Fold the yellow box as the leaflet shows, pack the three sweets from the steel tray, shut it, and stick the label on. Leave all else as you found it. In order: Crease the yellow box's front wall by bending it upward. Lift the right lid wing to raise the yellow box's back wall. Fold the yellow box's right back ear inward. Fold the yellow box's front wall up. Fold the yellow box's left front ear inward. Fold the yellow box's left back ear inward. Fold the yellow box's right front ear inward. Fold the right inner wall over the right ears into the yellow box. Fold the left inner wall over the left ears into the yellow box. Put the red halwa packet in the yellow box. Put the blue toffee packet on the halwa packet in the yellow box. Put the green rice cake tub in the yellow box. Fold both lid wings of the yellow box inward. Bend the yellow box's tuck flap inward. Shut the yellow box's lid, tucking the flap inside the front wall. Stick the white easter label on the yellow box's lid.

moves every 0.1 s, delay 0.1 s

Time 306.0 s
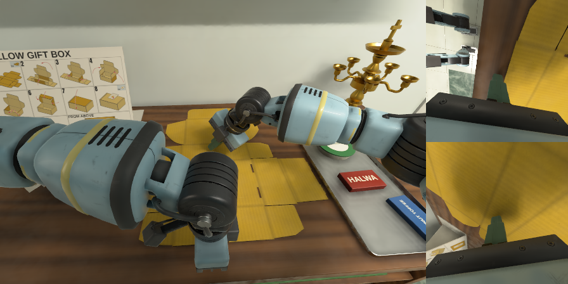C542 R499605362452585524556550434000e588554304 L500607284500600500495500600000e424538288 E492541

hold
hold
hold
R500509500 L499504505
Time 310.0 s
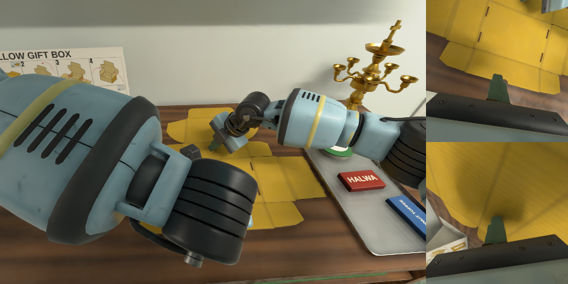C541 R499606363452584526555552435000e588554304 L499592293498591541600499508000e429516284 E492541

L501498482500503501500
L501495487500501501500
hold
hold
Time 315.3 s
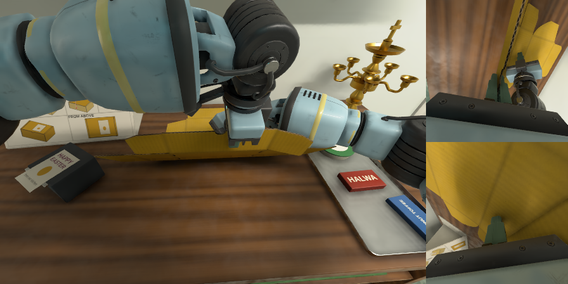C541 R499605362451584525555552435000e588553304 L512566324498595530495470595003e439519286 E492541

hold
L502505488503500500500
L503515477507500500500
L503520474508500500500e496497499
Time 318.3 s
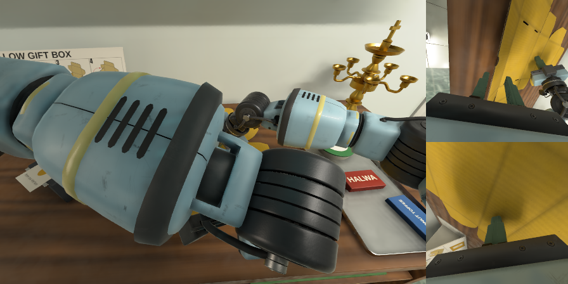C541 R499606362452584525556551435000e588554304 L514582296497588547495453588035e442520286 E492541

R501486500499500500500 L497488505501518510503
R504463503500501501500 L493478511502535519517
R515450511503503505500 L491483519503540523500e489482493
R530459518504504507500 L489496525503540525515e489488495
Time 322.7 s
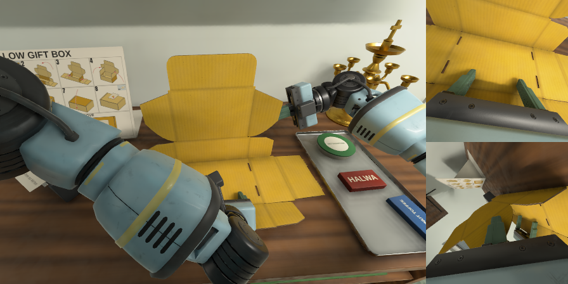C541 R535573352409541490542586471000e615565288 L506605316496562579600500505090e447526287 E492541

R495524463502502474500
R494528470502505474500
R492531476501508475500
R492529481501510479500e503488500
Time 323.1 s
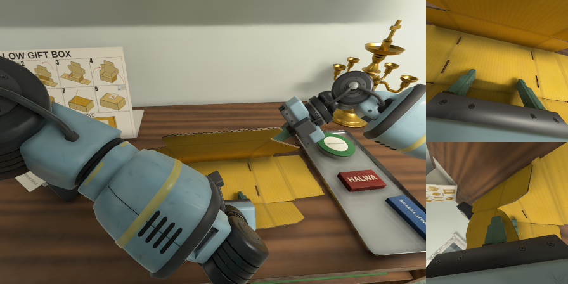C541 R532585337431573497570565468000e622560284 L506605316496562579600500505090e447526287 E492541

R495518490500508488500
R498507499499502498500
R503491511498493510500
R507477523498488519500
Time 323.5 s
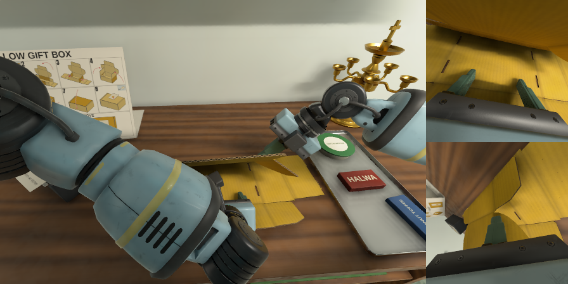C541 R532587336435576499572561466000e622558284 L506605316496562579600500505090e447526288 E492541

R509474535498490523500
R509481542498494523500
R507492543499498519500
R505499541499502515500
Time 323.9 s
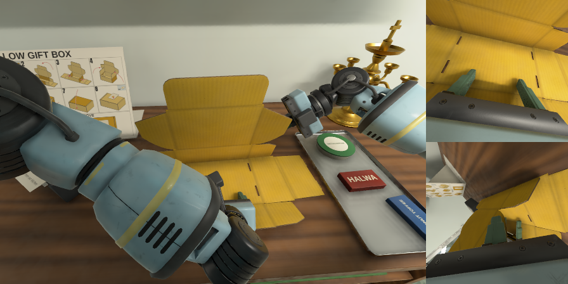C541 R536578350416554490554579472000e617562287 L506605316496562579600500505090e447526287 E492541

R504504537499505511500
R504509534499507506500
R505515531500508502500
R506519528500508499500
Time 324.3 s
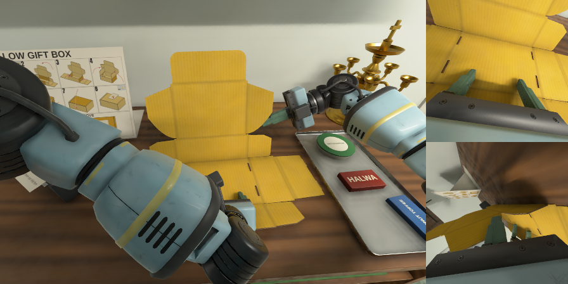C541 R538582367409542497540585467000e607566294 L506605316496562579600500505090e447526287 E492541

R508524525500508497500
R509524520500508495500
R507517511500506496500
hold
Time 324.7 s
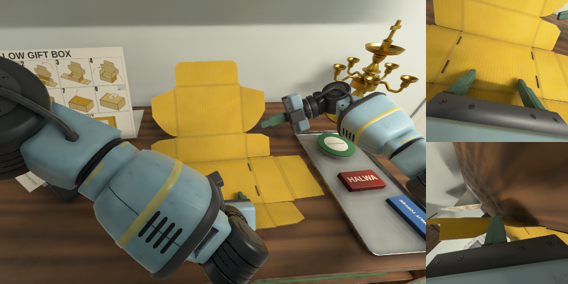C541 R541590374412546506541583463000e604567295 L506605316496562579600500505090e447526287 E492541

hold
R500501502
hold
hold
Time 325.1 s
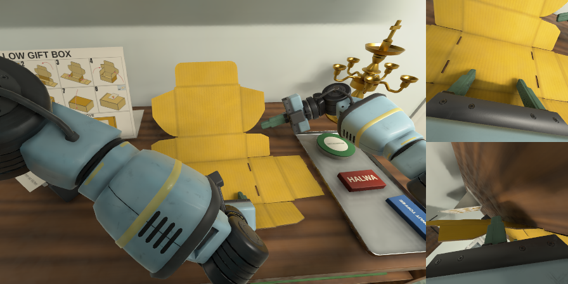C541 R541590375412547507541583462000e604567295 L506605316496562579600500505090e447526287 E492541

R507520491499493489500
R512538483498487480500
R503536485498488482500
R492525491498492489500
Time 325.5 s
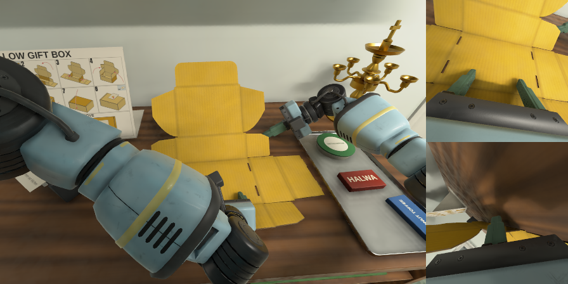C541 R544600370421562497559573467000e603566296 L506605316496562579600500505090e447526287 E492541

R492513496499496495500
hold
R500502501
hold
R500500499
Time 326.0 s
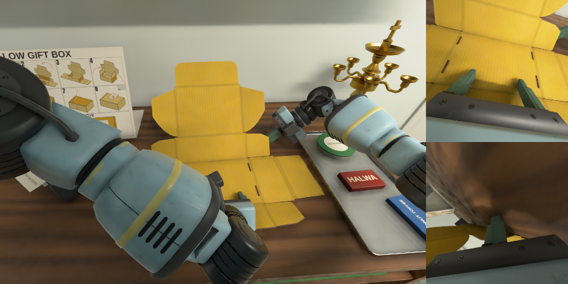C541 R542605368426567492566569470000e599566297 L506605316496562579600500505090e447526287 E492541

R502492490500501499500e519496492
R503484480501502499500e533494484
R503482473504504497500e541492477
R500484472506506495500
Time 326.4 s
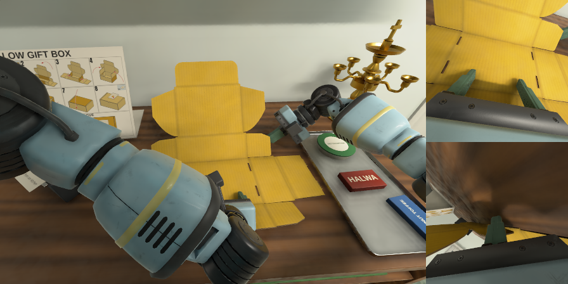C541 R542601363427568494566568469000e607565294 L506605316496562579600500505090e447526287 E492541

R492487473506507494500
R483489475505508493500
R476491482505508493500
R470494490505508494500
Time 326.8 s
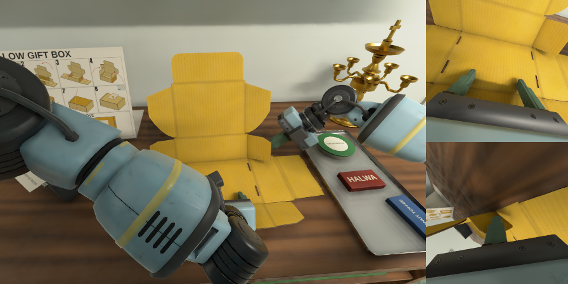C541 R539595351434575508569565467000e620561285 L506605316496562579600500505090e447526287 E492541

R467499498505508493500
R467503505504508493500
R468509511504508493500
R476512512503506494500
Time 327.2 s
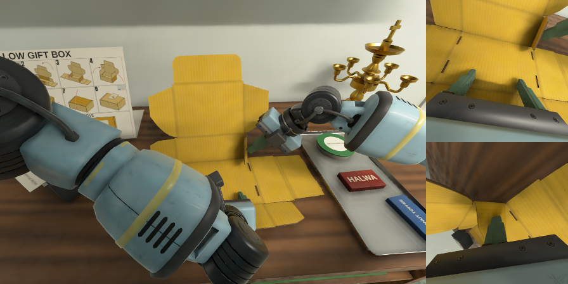C541 R526594350444580521571560463000e616558289 L506605316496562579600500505090e447526287 E492541

R502502501499499501500
R530491491496492508500
R547493494494489511500
R546501502493488510500
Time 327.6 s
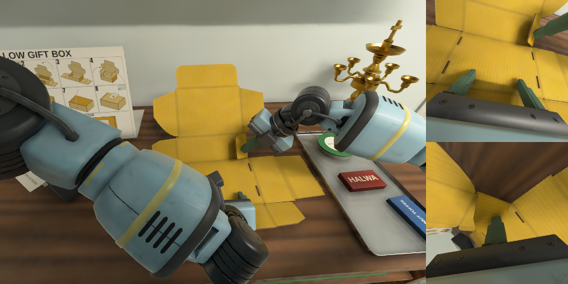C541 R526594350444580521571560464000e616559289 L506605316496562579600499505090e448526287 E492541

R528503505495492507500
hold
hold
R500501501
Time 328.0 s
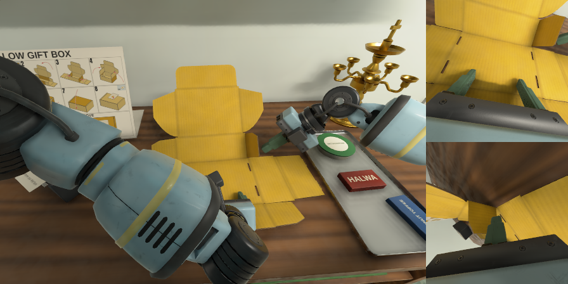C541 R538594350434574509569565468000e621561284 L506605316496562579600500505090e447526287 E492541

hold
hold
R506485490498501498512
R509470478496504496520e515480490
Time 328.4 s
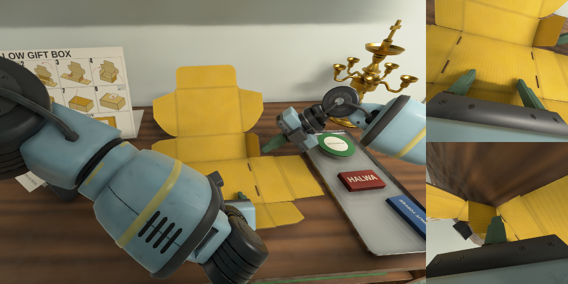C541 R539592348435575508569564467005e622559283 L506605316496562579600499505090e447526287 E492541

R503469474491512492500
R492478474484519487510 L498509498494500500470
R482484477482523484500 L498497494483499499500
R475491482484524483509 L500484486472498498460
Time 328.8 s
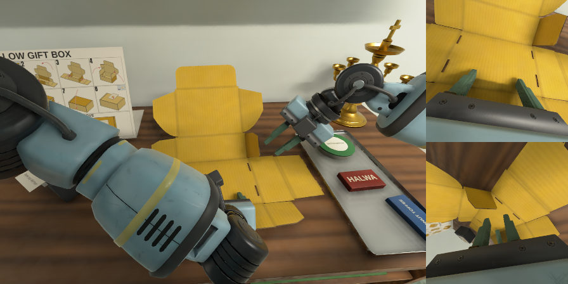C541 R538582338448585507568547443029e624552283 L506605315496565575600500505079e447526287 E492541

R471502493486525484500 L507478474468498497460
R470512502488527484508 L513485461467499497460
R471520508489528483500 L516496456468499497460
R473523511491528483500e449493526 L517504455469498497471
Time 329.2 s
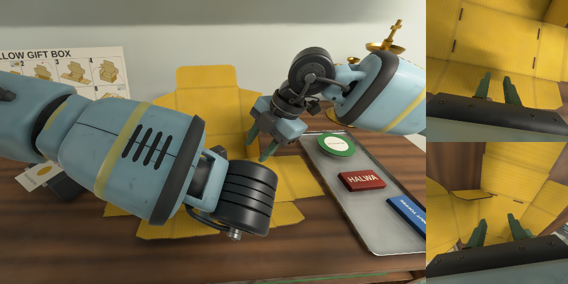C541 R526584336473596504548517414046e609546295 L510598302498593538600499508021e438521286 E492541

R478528510494528482500e452495520 L515512460472498498500
R485533506496526483500e459501514 L511518469478499499500
R492537503498516490500 L506521482487500499500
R497540501499506496503 L502520494
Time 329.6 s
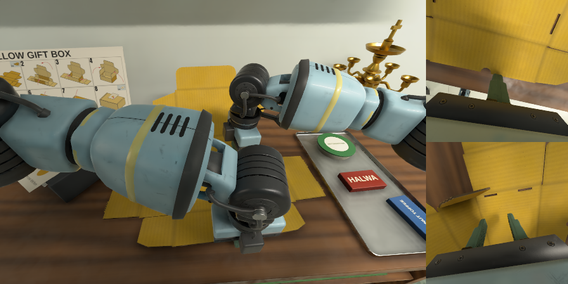C541 R517597339498600500513500401046e589544304 L515604287500600502600500510000e440530288 E492541

R499535500 L501513499
R499525500
R500515500
hold
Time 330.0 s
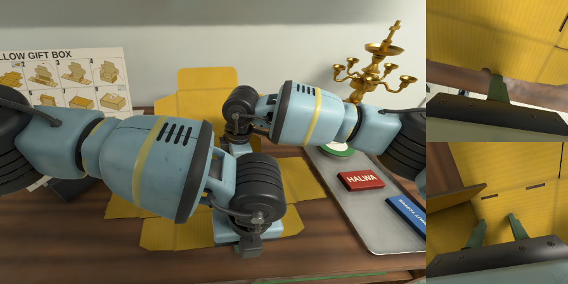C541 R517607340500600500511500401049e585550306 L515607287500600501599500510000e440534290 E492541

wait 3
L501503499
L501500497
L503499495
L503499497
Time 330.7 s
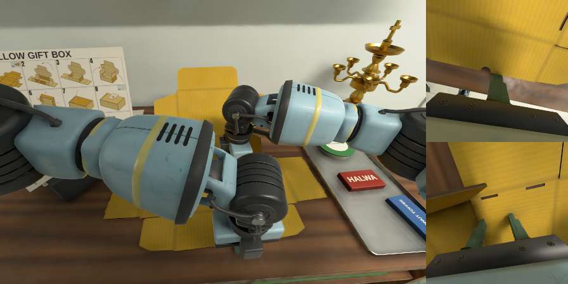C541 R517606340500600500511500401049e585550305 L516607286500600501600500510000e441533289 E492541

R500515500500500500500 L502500499
hold
hold
hold
L499502508503501500500
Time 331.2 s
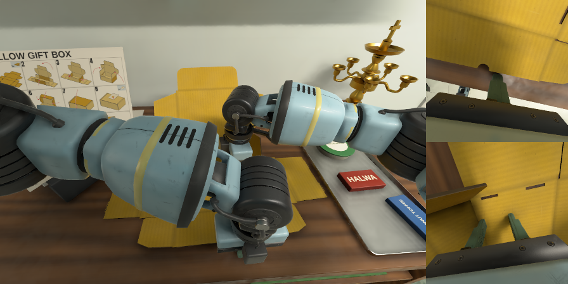C541 R517606340500600500511500401049e585550305 L516606285500600500600500510000e441533289 E492541

L498503513506501501500
L499499513511500501500
L499493511516500501500e508479496
L499488514518500501500e510474494
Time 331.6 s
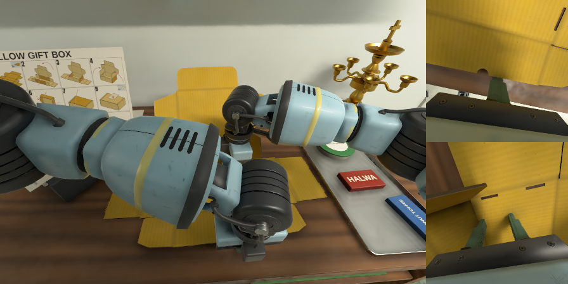C541 R517607340500600500511500401049e585550305 L516606288499599512600500509000e443529289 E492541

L499486516518499502500e511477494
L498484519518499502500e509480494
L498481522518500502500e509479493
L497479527516500502500
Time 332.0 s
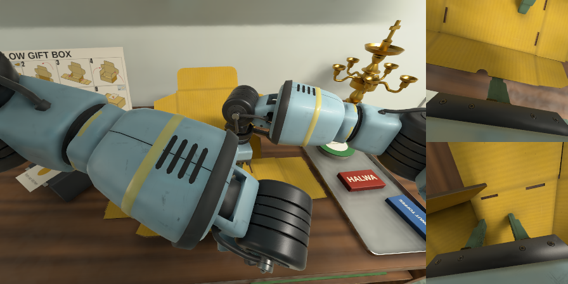C541 R517606340500600500511500401049e585550305 L516599293496592538600500509000e447519286 E492541

L497479532514500501500
L496483536512500501500
L496490539511500501500
L496500539510500501500
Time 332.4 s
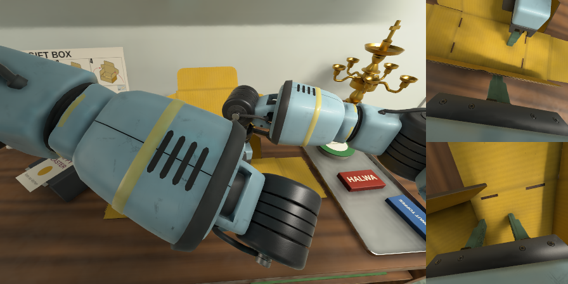C541 R517607340500600500511500401049e585550305 L514592306495583556600500509000e447515284 E492541

L496509537508500501500
L496518533505500500500
L497520525
L500503501498500500500
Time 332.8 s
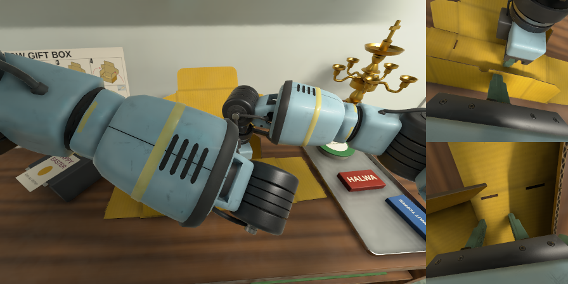C541 R517607340500600500511500401049e585550305 L513596320494577564600500509000e447519286 E492541

L502485479494500500500
L503485466492500499500e498486495
L504494463492500499500e501490496
L504505465492500499500
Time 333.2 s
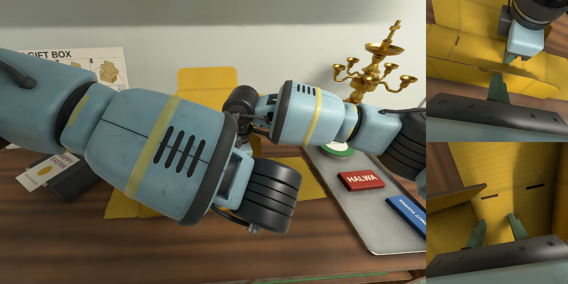C541 R517607340500600500511500401049e585550305 L514591310495582558600500509000e447515284 E492541

L503510469492500499500
L502508481
L501504494498500500500
hold
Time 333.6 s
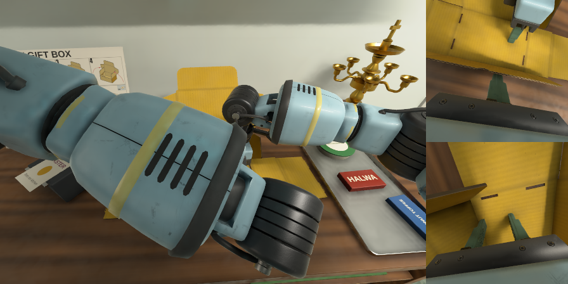C541 R517606340500600500511500401049e585550305 L515594299496586551600500509000e448515284 E492541

hold
L499501501499500500500
L497501499499500498500
L486502487497499489500
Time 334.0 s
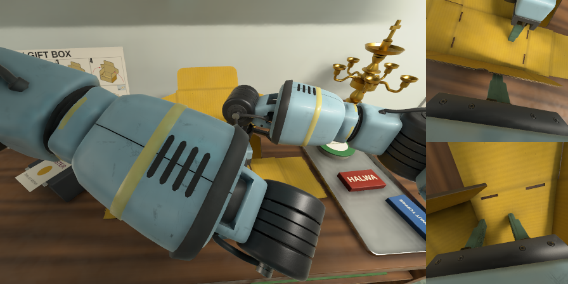C541 R517606340500600500511500401049e585550305 L515594299495586550600500509000e448516284 E492541

L474504475494499480500
L462505478492498475500
L457506487491498474500e408518485
L456506493490498476500e408518472
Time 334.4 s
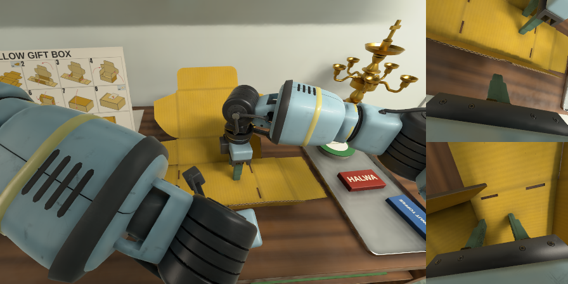C541 R517606340500600500511500401049e585550305 L505595291517588544596476512000e425519285 E492541

L458506495490499478500e413525462
L458506496489499478500e417530450
L457506496488499479500e427526440
L460506497488499481500e443519440
